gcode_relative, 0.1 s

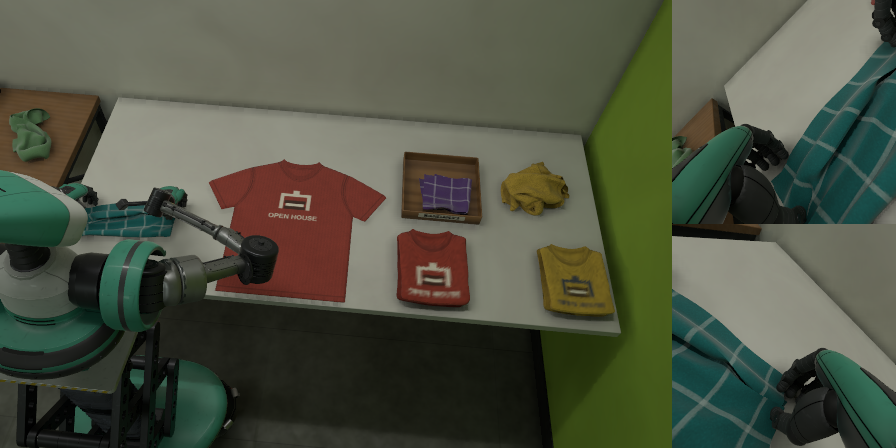R 470 -93 815, 1 0 -100, 98 18 1, 20, tips 16 35 123, 20 69 125, 4 70 125, -12 66 121, -27 67 109. L 446 156 816, 1 0 -100, -99 16 -1, 58, tips 15 -10 124, 21 -84 125, 4 -84 125, -13 -84 121, -28 -86 109. Base. Camera -512 -664 2262, 57 4 -82, 10 -99 2

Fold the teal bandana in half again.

T1 G91 G1 X0.2 Y0.0 Z2.2 A0.0 B0.0 C0.0 S32.1
T1 M100 (thumb) -0.5 -5.6 0.0
T1 M100 (index) 0.5 3.2 -0.1
T1 M100 (middle) 0.0 3.0 0.0
T1 M100 (ring) 0.0 5.9 0.0
T1 M100 (little) 0.0 5.1 0.5
T2 G91 G1 X-0.2 Y0.0 Z2.1 A0.0 B0.0 C0.0 S48.3
T2 M100 (thumb) 0.5 -7.9 -1.0
T2 M100 (index) 0.0 3.3 -0.5
T2 M100 (middle) 0.0 1.2 -0.5
T2 M100 (ring) 0.0 1.5 0.0
T2 M100 (little) 0.0 1.5 0.0
